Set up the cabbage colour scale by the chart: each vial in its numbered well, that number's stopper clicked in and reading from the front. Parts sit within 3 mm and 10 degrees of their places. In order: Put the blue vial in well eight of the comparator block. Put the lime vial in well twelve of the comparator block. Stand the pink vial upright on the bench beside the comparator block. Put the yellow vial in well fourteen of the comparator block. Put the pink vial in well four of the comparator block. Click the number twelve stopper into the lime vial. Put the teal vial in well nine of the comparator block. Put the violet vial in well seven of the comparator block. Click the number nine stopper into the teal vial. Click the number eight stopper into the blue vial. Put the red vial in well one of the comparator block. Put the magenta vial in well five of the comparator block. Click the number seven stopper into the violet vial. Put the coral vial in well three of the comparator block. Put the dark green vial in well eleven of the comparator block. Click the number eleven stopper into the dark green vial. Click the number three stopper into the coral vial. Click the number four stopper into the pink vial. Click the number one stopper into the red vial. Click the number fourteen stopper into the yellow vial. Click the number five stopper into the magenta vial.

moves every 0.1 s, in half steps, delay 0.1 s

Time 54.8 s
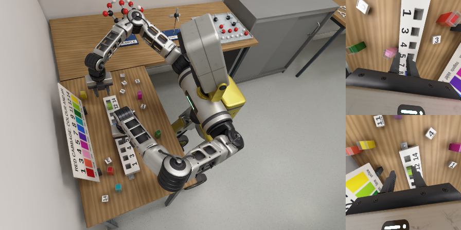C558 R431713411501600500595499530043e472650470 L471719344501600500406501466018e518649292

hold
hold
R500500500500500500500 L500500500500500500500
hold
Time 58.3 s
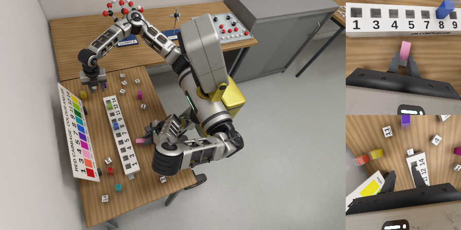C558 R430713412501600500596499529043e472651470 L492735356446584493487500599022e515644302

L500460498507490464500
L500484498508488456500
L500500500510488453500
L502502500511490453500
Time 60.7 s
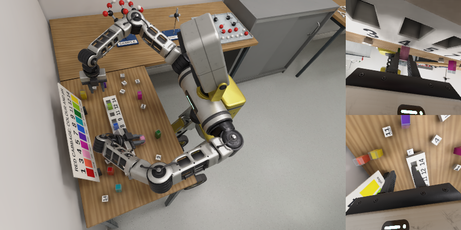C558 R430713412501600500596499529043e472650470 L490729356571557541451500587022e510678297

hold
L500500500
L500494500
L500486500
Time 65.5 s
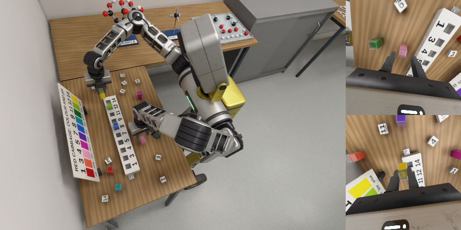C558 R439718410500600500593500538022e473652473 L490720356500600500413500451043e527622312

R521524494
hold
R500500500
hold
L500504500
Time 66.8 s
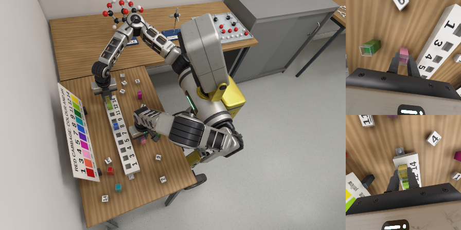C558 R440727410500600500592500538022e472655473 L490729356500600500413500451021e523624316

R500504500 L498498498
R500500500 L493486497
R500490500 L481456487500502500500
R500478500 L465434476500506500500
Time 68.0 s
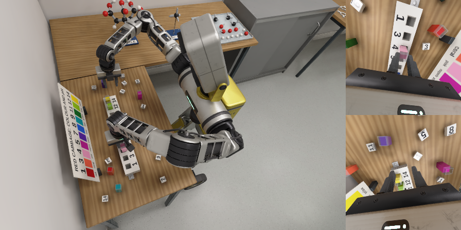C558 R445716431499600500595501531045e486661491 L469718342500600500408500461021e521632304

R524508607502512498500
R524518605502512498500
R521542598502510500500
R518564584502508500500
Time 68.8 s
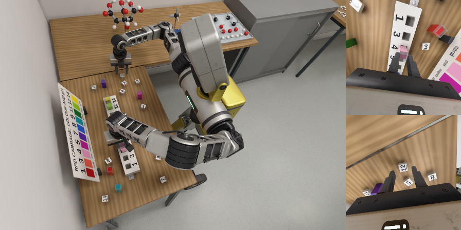C558 R453730462500600500598500520045e510682505 L469718342500600500408500461021e521632304

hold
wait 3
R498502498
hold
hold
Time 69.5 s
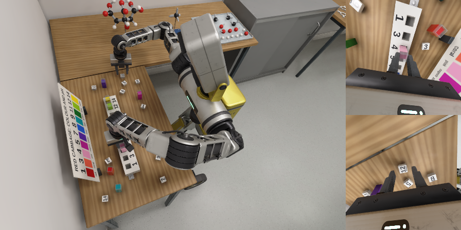C558 R452731462500600500598500520045e510682505 L469718342500600500408500461021e521632304

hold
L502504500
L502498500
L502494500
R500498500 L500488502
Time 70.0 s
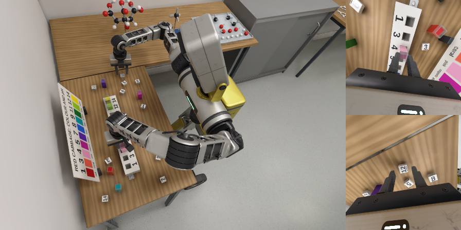C558 R452731462500600500598500520045e510682505 L469718342500600500408500461021e522632304

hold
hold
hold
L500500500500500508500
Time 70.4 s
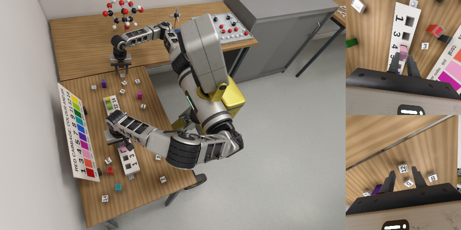C558 R452730462500600500598500520045e510682505 L469717342500600500408500461021e522631304

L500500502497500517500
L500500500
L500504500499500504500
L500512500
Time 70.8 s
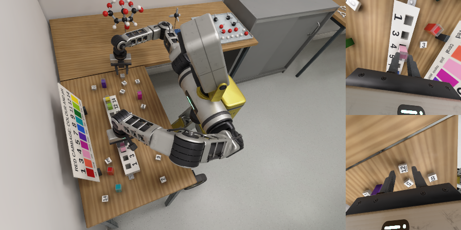C558 R452730462500600500598500520045e510682505 L469717342492600498408492461021e524629304

L502516500
L502520500
L500522500
L500522500e490518492
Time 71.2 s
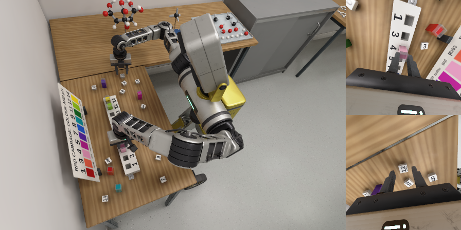C558 R452730462500600500598500520045e510682505 L469721342492600498408492461021e523631304

L500516500e492520487
L500510500e494514491
L500504500500500500513
hold
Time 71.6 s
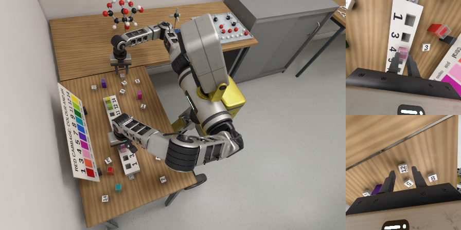C558 R452730462500600500598500520045e510682505 L469723342492600498408492461034e521633303

hold
L500498500
L500496500
L500484500502500491500
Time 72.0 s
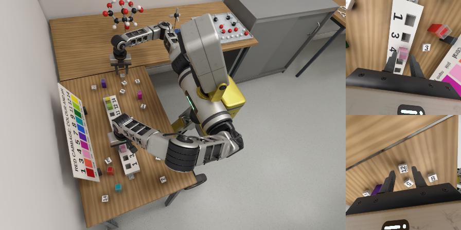C558 R452730462500600500598500520045e510682505 L469723342492600498408492461034e521633302

L502472502503500485500
L502478502504500487500
hold
hold
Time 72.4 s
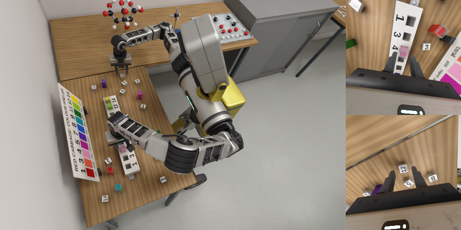C558 R452730462500600500598500520045e510682505 L469719342500600500408500461034e521634302

hold
R500520500 L501500484500504500508
R500538498 L501500463500506500500
R500534498 L501502433500512500500
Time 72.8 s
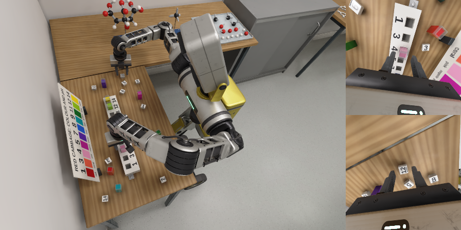C558 R452735461500600500598500520045e510682505 L469719337500600500407500464042e522635299

R500518500500500500468 L501502406500518500500
R500508500 L501500388500520500500e539528425
R500504498 L502500380498520500500e542540421
L502500382498520500500e542538433
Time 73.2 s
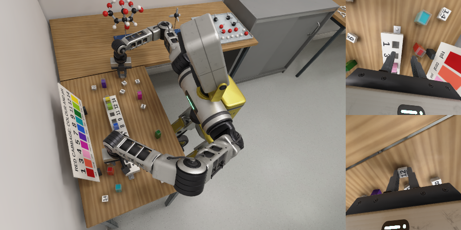C558 R452737461500600500598500520023e510681505 L470719316500600500403500477042e530640284

R500504500 L500502392500520500500e537528450
L501504420500516500500e526526465
L501506451500510500500e516526475
R500496500 L500506478e506520487
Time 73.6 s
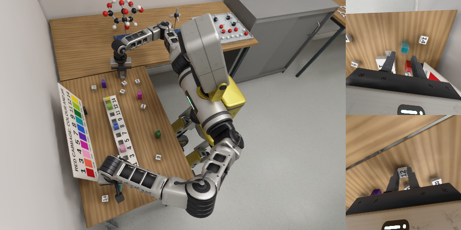C558 R452737461500600500598500520023e510681505 L470720299500600501401500488042e536647276

R500484498
R497450482
R495418462500498500500
R490410427500492500500
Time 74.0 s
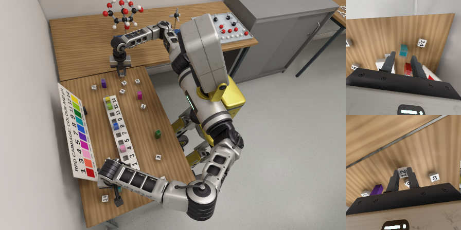C558 R451725456500600500598500521023e506679504 L470720298500600501401500488042e536648275

R489420398500490500500
R485450379500488500500
R484480373500488500500
R484496371500488500500
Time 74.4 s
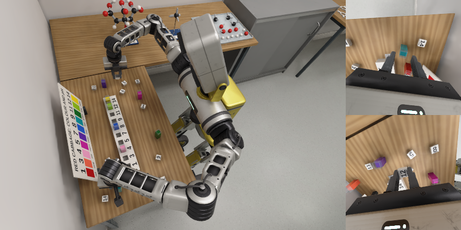C558 R449716434500600501596500528023e488665494 L470720298500600500401500488042e536648275

R484500371498488500500
R482502375498488500500e429454406
R484502385498490500500e442460407
R488504415498492500500
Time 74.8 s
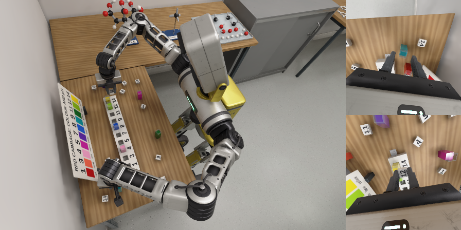C558 R446716408500600501593500536023e473655474 L470720298500600500401500488042e536648275

R492506445
R493506475498498500500
hold
hold
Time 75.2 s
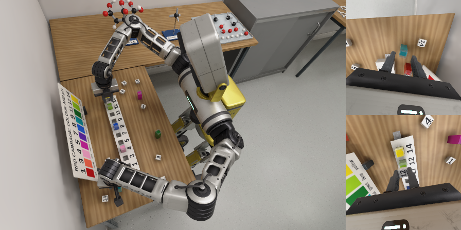C558 R445717400500600500592500538023e470654467 L470720298500600501401500488042e536648275

hold
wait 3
R500498502
hold
hold
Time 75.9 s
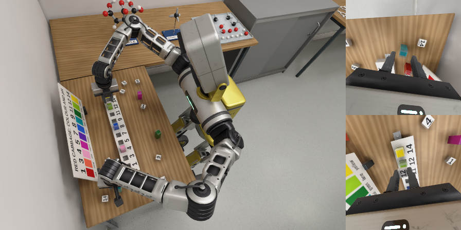C558 R444716400500600500592500538023e470654468 L470720298500600501401500488042e536648275

hold
R500510500 L500528500
R502518498 L500552502
R502524498 L500550502
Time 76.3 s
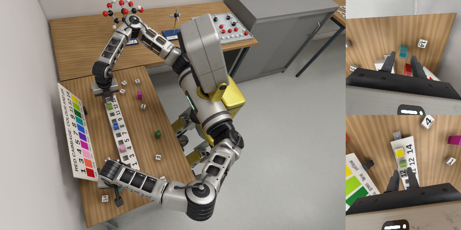C558 R445719400500600500592500538023e469655468 L470727298500600501401500488042e535650275

R502526498 L500528500498500500475
R500532500 L500512500
R500534500 L500506500
R500536500
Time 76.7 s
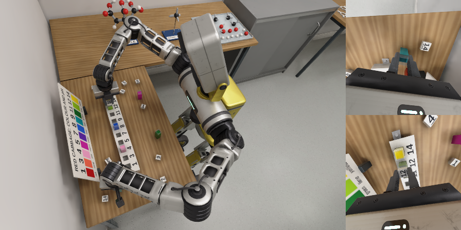C558 R445721400499600500592501538023e469656467 L470729298499600500401499488021e534651275

hold
R500522502
R500510502
R500506500 L498498500
R500504500500500500513 L498484502500502500500
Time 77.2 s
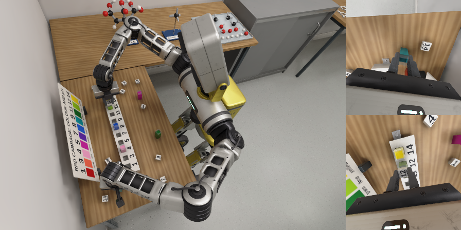C558 R445721400500600500592500539023e469656467 L470729298500600500401500488021e534651275

R500502500 L495450515500508500500
R500500500 L492418532500514500500
R500490500 L486402564500528500500
R500480502 L481408593500542500500e470456548
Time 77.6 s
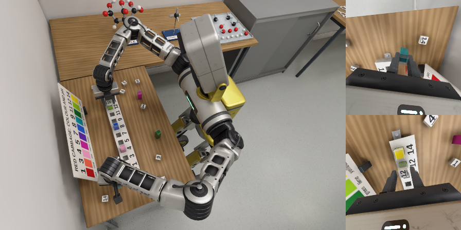C558 R445721400500600500592500539036e469656468 L469717303500600500400500496021e534646278

R499466504500498500500 L476438612500550500500e456468559
R496456509500492500506 L474470621500554500500e447486563
R489466527500474500500 L474492621500556500500e441498566
R481486550500452500500 L474498623500556500500e442504572
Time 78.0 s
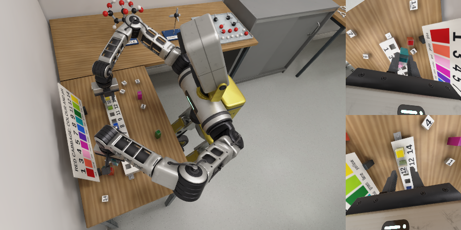C558 R444714401500600500590501543042e471654470 L464706327500600500406500533021e523641291

R472500577500430500500 L474500623502554500500e445510577
R465502594500416500500 L474500623502554500500
R462500601500406500500 L474500623500554502500
R462502601502404502500e533518547 L474502621500554502500
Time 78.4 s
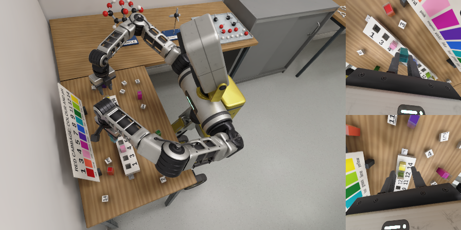C558 R438713418500600499557500582042e477660481 L458705353501600500426500568021e512644309

R463512597502408502500 L475508615500552500500
R467522586500418502500 L479518604500548500500
R477532563500440500500 L484542578500534502500
R485532539502462500500 L489562549502522502500
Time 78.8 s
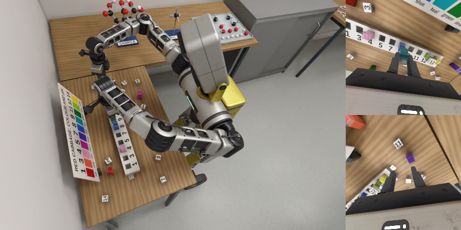C558 R431716438500600499498500600042e483664489 L454708376500600499455501589021e505651328

R493522518502482500500 L494560520
L497544505
L500522500
hold
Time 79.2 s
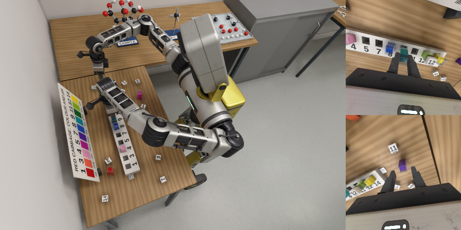C558 R429720441500600500486500599042e483665489 L452719381500600500461500592021e504656330

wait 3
L500500500
R500500498
hold
hold
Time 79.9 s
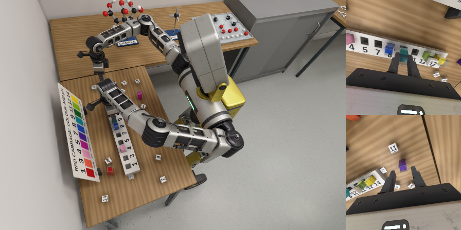C558 R429720441500600500486500599042e483665489 L452720381500600500461500592021e504656330

hold
R500530500 L500506500
R502554500 L500514500
R502550500 L500526502
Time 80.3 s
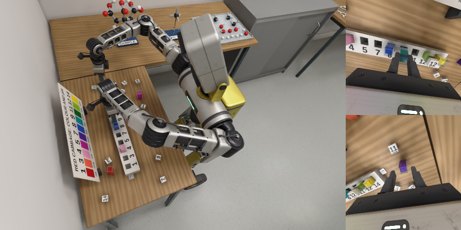C558 R430727441500600500486500599042e483666489 L452722381500600501461499592021e503657330

R500528500500500502476 L500530500
R500514498 L500528500
R500506500 L500522500
R500506500 L500514500
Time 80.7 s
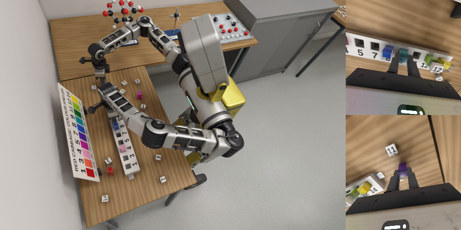C558 R429729441499600501486499599022e483667489 L452727381500600500461500592021e503660330

L500506500500502500510
L500502500500500500509
R500504500 L500500500
R500498500 L498492500
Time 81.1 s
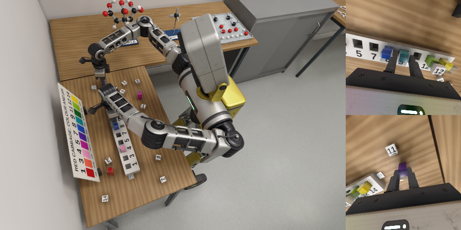C558 R429729441500600501486499599022e483667489 L453727381500600500461500592030e503660330

R502486498498498498500 L498480500
R504450489498492500500 L500460500
R510416476500484500500 L504446497500502500514e508464500
R519402452502468500500 L514460489500504500500e508468486
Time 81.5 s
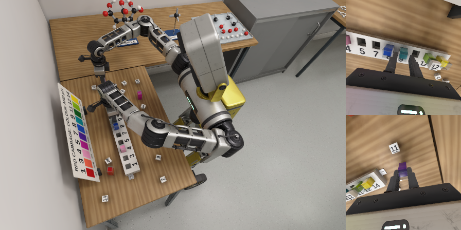C558 R431717437500600500478500597022e483665489 L453718380499600500462499592045e504656330

R527406430500454500500e480456469 L528484476500508500500e509476462
R536434410500442500500 L555498455500516500500
R542466398500434500500 L580500438500522500500
R543490392500430498500 L594500427500526498500
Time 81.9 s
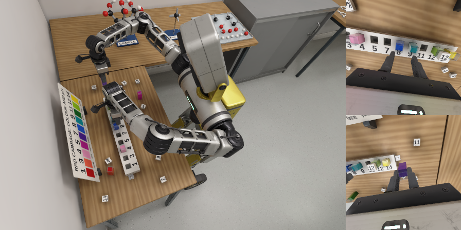C558 R439705418499600500438499578022e477657481 L466718370499600500474500596044e507650316

R541498393500428498500 L600500424500530498500
R543500392500428500500e465478431 L603500421500530500500e554476400
R543500392498430500500e466478427 L603500421500530500500e563480405
R543500392498430500500e469482420 L603504421500530498500e566490410
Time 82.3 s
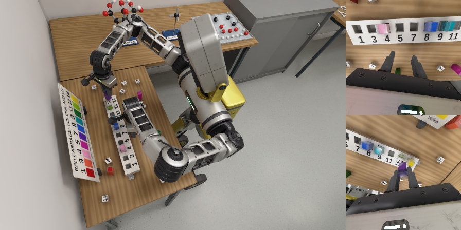C558 R447705398500600500409500542022e469653466 L485718356499600501492499600044e519645294

R541502395500430500500e471486414 L601514422500528498500e571502413
R541500395500430500500 L600536424500528498500e569516422
R541500395500432500500 L591556430500526498500
R537508405498438500500 L568556449500520498500
